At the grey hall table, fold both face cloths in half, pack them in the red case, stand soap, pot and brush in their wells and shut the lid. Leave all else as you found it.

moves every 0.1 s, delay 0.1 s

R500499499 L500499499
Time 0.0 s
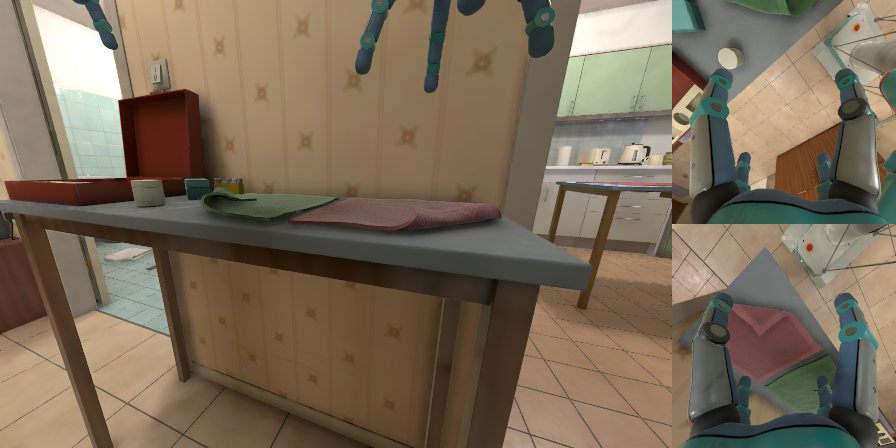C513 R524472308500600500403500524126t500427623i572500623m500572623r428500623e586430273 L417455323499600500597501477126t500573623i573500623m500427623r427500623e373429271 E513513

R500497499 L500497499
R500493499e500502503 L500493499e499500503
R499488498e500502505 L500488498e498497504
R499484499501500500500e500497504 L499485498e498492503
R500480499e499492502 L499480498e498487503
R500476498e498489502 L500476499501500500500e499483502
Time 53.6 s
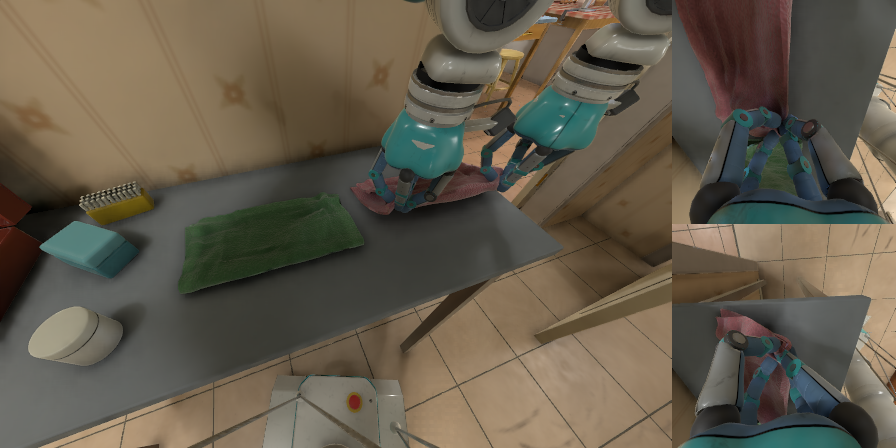C550 R566554320498600504451503413008t500485618i494500623m500507628r480500620e622480276 L522554307498600505586504450008t500506625i514500618m500485619r500500625e456472299 E502550

hold
hold
R497486499500501500500 L496486502499501500500
R493472500499503500500 L492472504
R490462501498503499500 L490462505498502499500
R488460500498503499500 L487459506498503499500
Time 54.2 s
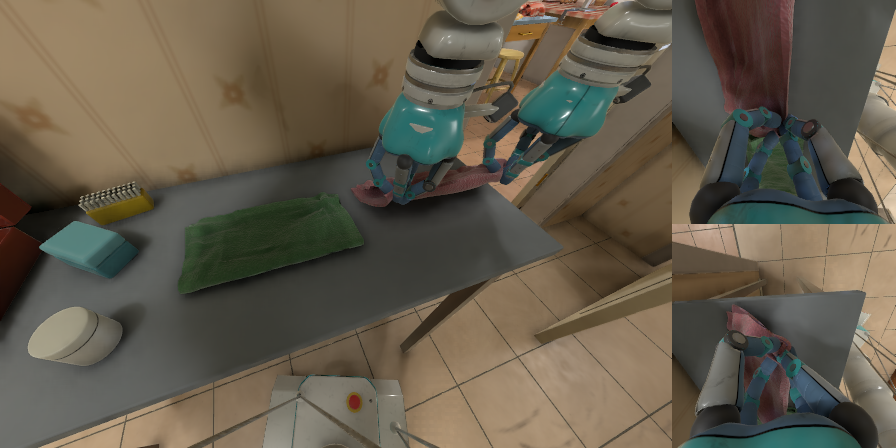C550 R565550320498600504450503414008t500485618i494500623m500507628r480500620e622478276 L521550308498600504586504449008t500506625i514500618m500485619r500500625e454469300 E502550

R484459499498504499500 L483458506498504499500
R479461496498505499500 L479461503498505500500
R471466490499506500500 L471466500498506500500
R464472485499508500500 L463471497498507500500
R457480481499508500500 L456480493499508500500
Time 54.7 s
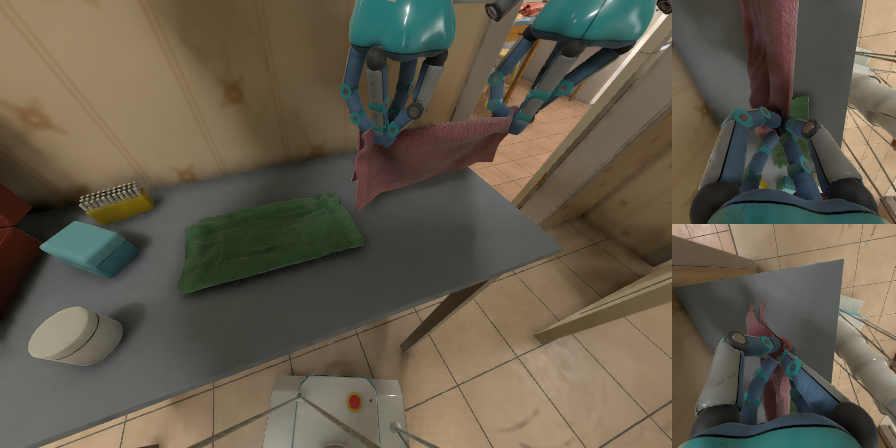C550 R554528318500600501442501419008t500485618i494500623m500507628r481500620e617469282 L510528310500600501582501442008t500506625i514500618m500485619r500500625e440456304 E502550

R454488478499508500500e469498520 L453488491500508500500
R452492475499509500500e465499520 L452493489500508500500
R453494475500509500500 L452494489499509500500
R452495475500509500500t500512493 L452495489499509500500
R452494475500509500500 L452495489500508500500
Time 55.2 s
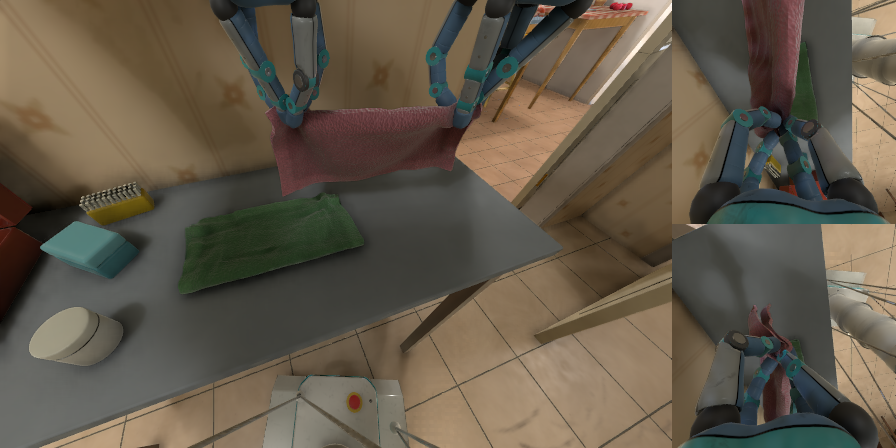C550 R530522307500600500430500428008t500486618i494500623m500507628r481500620e600469293 L485522306500600500572500430008t500506625i514500618m500485619r501500625e415450302 E502550

R454494476500508500500 L453495489500508501500
R456495477500508501500 L456494489500508501500
R464496481500507501500 L464495491500507500500
R474496486499505500500 L474496493500505500500e475494485
R486497492499503500500r531500481 L486498496
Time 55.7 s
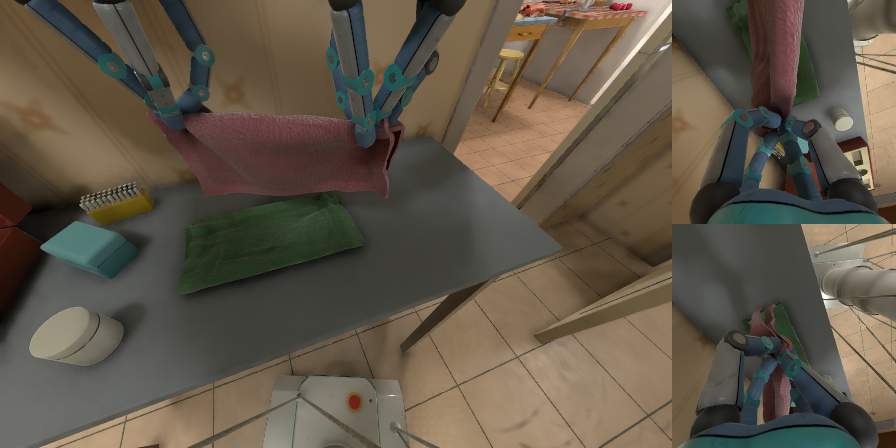C550 R506520295500600501420500439008t500486618i494500623m500507628r481500620e578469299 L461520301501600500561500421008t500506625i514500618m500485619r501500625e392448293 E502550

hold
hold
hold
hold
hold
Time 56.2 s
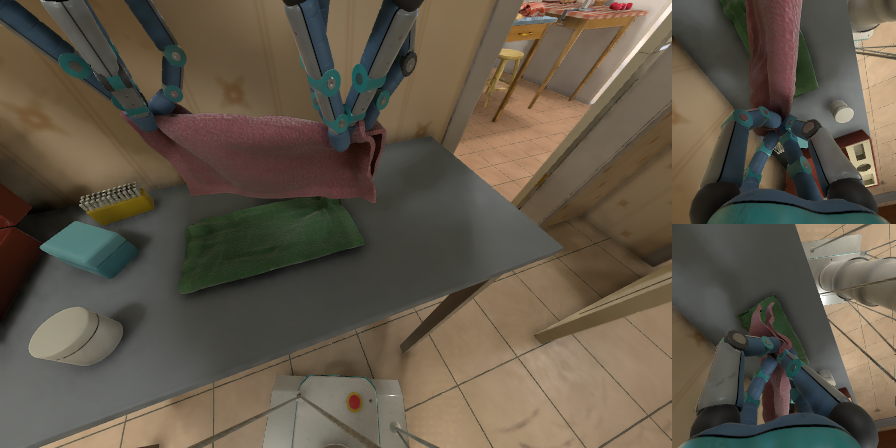C550 R502520294500600500419500441008t500486618i494500623m500507628r481500620e574469299 L457520300500600500559500419008t500506625i514500618m500485619r501500625e388447291 E502550

hold
R501500499
hold
R500499499
hold
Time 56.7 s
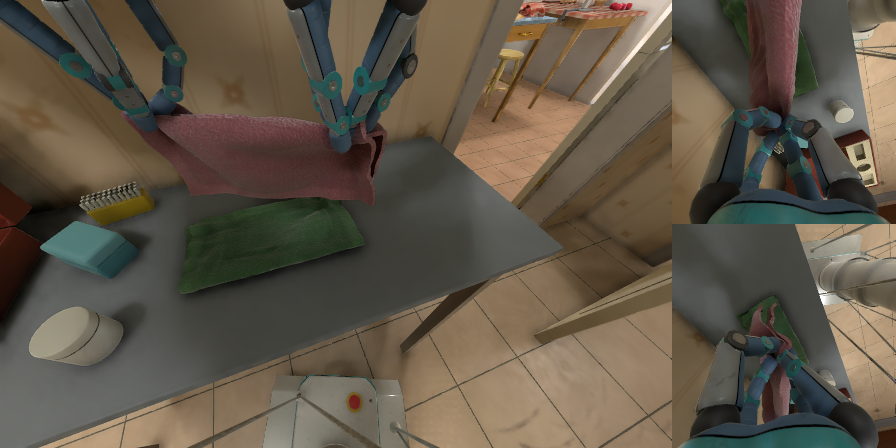C550 R502520294500600500419500441008t500486618i494500623m500507628r481500620e574470299 L457520300500600500559500420008t500506625i514500618m500485619r501500625e388447291 E502550

hold
hold
B493500494
B479500481
R500498496501500500500 L500497496 B464501466
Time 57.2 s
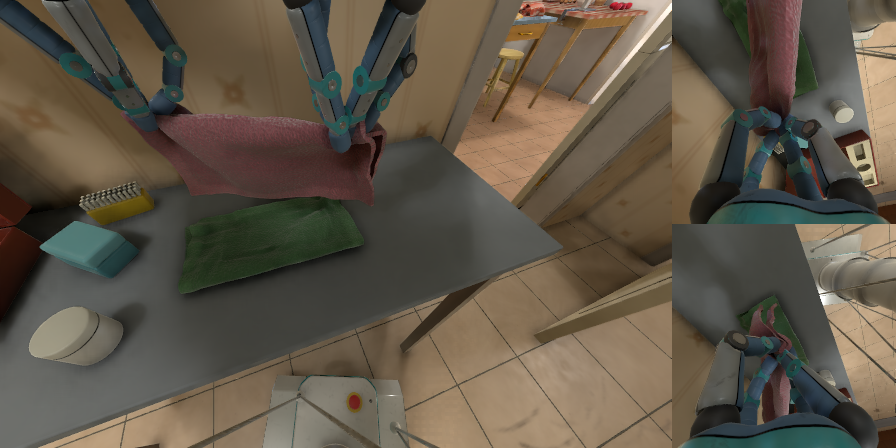C550 R502520294500600499419500441008t500486618i494500623m500507628r481500620e574469298 L457520300500600500559500420008t500506625i514500618m500485619r501500625e388447290 E502550

R501497494 B454501456
L500498498500501500500 B450500452
B455498453
L500500502 B466497457
B481497466
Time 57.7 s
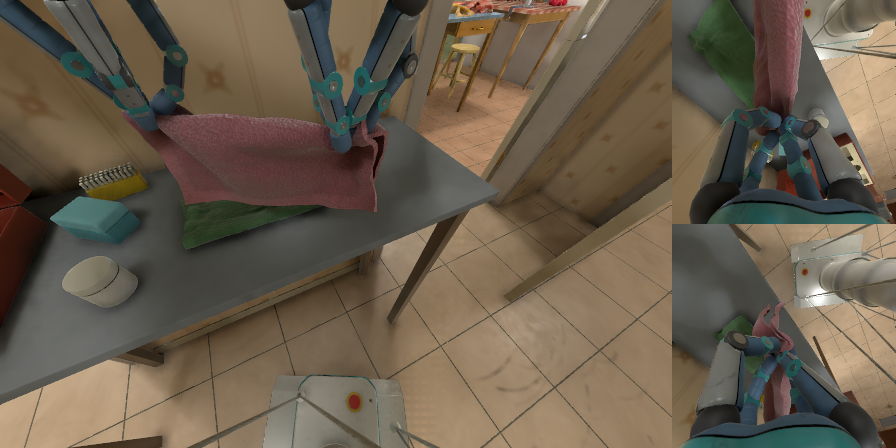C550 R503520294500600501419500441008t500486618i494500623m500507628r481500620e574470300 L458520300500600500559500419008t500506625i514500618m500486619r501500625e388447292 E502550

B489497480
R500500502 L500500502 B484497501
B471496517
R498496492 B458498521
B449500526
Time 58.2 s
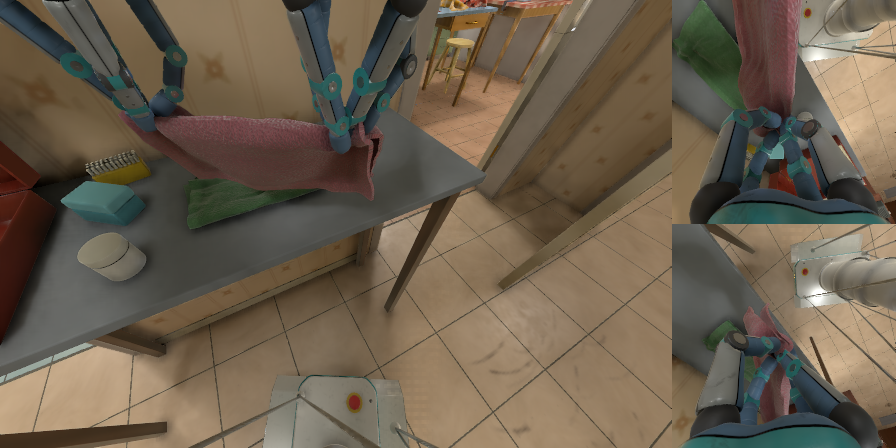C550 R502520293500600499419499441007t500486618i494500623m500507628r481500620e573469296 L457520300500600499559499419008t500506625i514500618m500486619r501500625e387446286 E502550

R501498499 L501497498 B444500537
R499500503 L498500502500499500500 B441501546
L498500501 B441501550
B446502550
B453504547
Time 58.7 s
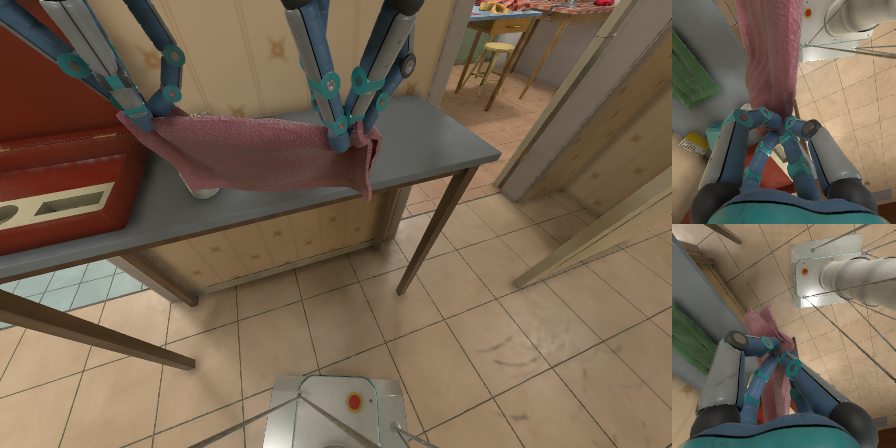C550 R502520294500600500419500441007t500486618i494500623m500506628r480500620e573469297 L457520300500600500559500420008t500506625i513500618m500486619r501500625e387447286 E502550

B464505541
B477505534
B491505526
hold
R500500502 L500500503
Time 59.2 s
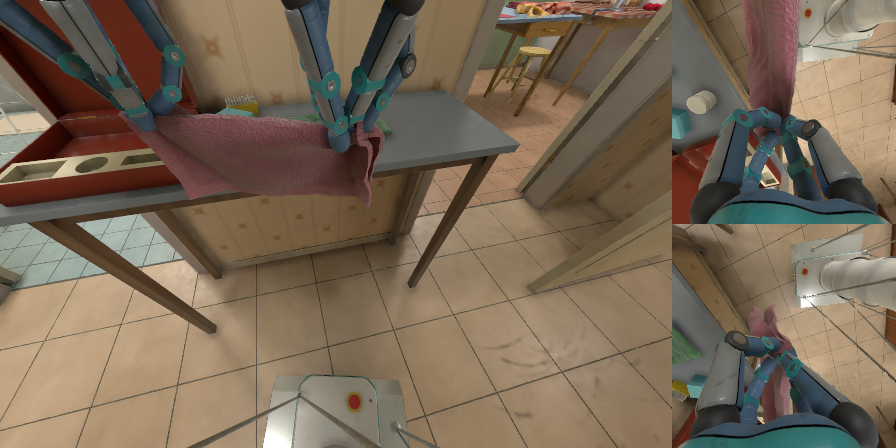C550 R502520294500600501419500441007t500486618i494500622m500506628r480500620e574470300 L457520300500600500559500420008t500506625i513500618m500486619r500500625e388447292 E502550

hold
hold
hold
hold
hold
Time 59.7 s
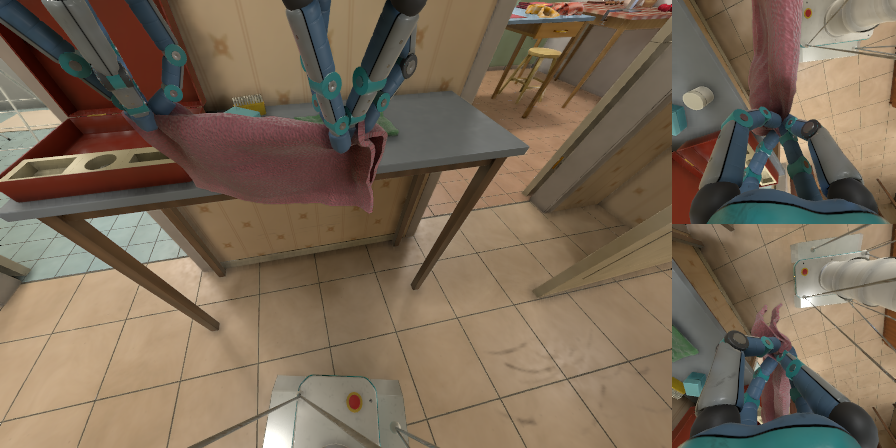C550 R502520294500600500419500441007t500486618i494500622m500506628r480500620e574470300 L457520300500600500559500419008t500506625i513500618m500486619r500500625e388447291 E502550

hold
hold
B500500500
B503500502
B510500508
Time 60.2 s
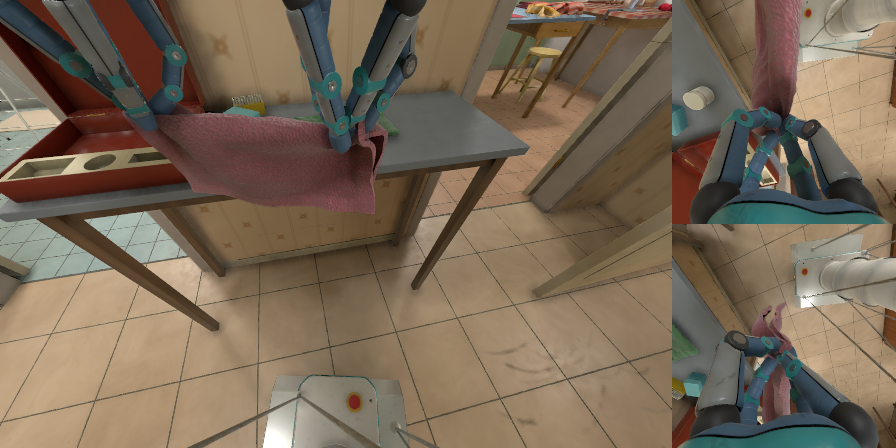C550 R502520294500600500419500441007t500486618i494500622m500506628r480500620e574470299 L457520300500600500559500420008t500506625i513500618m500486619r500500625e388447291 E502550

B521500517
B533501522
B544502526
B552502532
B559503537
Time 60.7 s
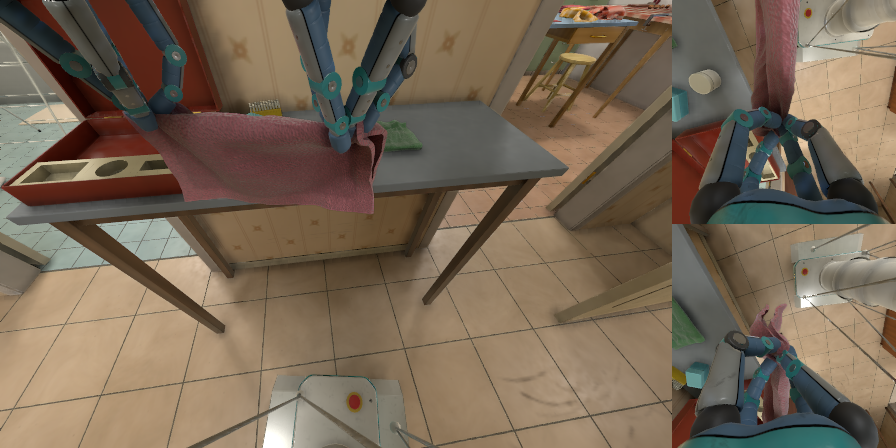C550 R502520294500600500419500441007t500486618i494500622m500506628r480500620e574470300 L457520300500600500559500420008t500506625i513500618m500486619r500500625e388447292 E502550

R499499500 L499499500 B563504537
B565504537
B564505535
B561506531
B555507523
